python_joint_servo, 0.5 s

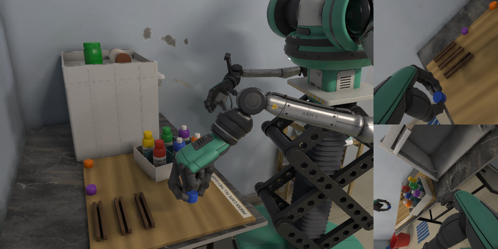R joints -34 17 19 127 90 -61 22, 305 -161 834, -4 98 -20, 93 -3 -37, 96, tips 15 -12 123, 21 106 124, 4 106 125, -13 107 122, -28 104 102. L joints -1 46 5 114 32 -67 25, 475 382 799, 1 0 -100, -99 -17 -1, 19, tips 15 -29 124, 24 -63 125, 6 -63 125, -10 -41 57, -21 -40 52. Torso joints 235. Base. Camera 529 879 1146, -8 -93 -37, -100 8 1
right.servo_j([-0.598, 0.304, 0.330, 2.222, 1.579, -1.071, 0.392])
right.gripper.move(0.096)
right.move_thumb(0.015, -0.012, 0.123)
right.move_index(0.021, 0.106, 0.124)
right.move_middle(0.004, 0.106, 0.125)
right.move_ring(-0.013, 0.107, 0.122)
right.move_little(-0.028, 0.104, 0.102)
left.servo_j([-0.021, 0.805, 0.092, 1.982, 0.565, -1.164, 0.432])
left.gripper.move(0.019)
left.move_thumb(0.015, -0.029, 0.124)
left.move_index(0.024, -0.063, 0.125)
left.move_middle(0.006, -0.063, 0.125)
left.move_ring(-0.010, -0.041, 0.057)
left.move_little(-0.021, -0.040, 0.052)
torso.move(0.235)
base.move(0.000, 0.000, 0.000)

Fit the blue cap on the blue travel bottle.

left.servo_j([0.176, 0.751, -0.113, 2.148, 0.439, -1.420, 0.615])
left.gripper.move(0.004)
left.move_thumb(0.016, -0.042, 0.121)
left.move_index(0.023, -0.057, 0.123)
left.move_middle(0.006, -0.057, 0.122)
left.move_ring(-0.011, -0.042, 0.056)
left.move_little(-0.021, -0.041, 0.051)
